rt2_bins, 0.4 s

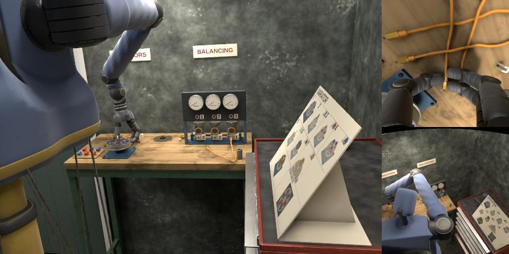R 714 200 5, -4 -16 -99, 96 -29 1, 2, tips 0 -13 159, 15 11 160, -15 13 160. Base. Camera -548 -873 579, 83 47 -30, 47 -88 -7

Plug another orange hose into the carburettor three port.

0 129 129 141 128 128 128 255 128 128 128 128 128 128 128 128 128 128 128 128
